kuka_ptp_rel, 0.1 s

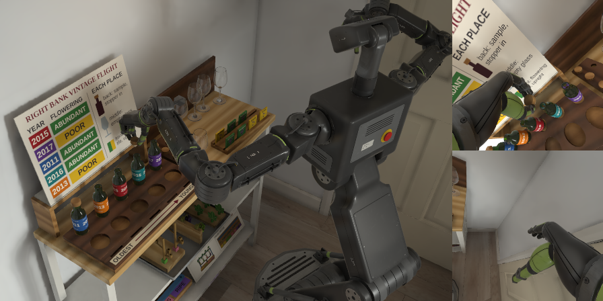R joints 104 79 -63 129 -96 104 -119, 364 -330 331, 0 0 -100, 96 -27 0, 96, tips 15 -12 123, 21 106 124, 4 106 125, -13 107 122, -28 104 102. L joints 104 98 -93 105 72 -61 20, 429 547 213, 9 11 -99, -97 -20 -11, 21, tips 14 -29 124, 23 -64 125, 6 -66 125, -10 -43 56, -22 -42 51. Torso joints 431. Base. Camera -748 1101 1256, 60 -47 -65, -59 -81 4

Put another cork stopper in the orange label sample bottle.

L: PTP_REL {A1 -0.18, A2 1.34, A3 0.51, A4 -1.19, A5 -1.68, A6 0.10, A7 0.65}
L: GRIP(5.6)
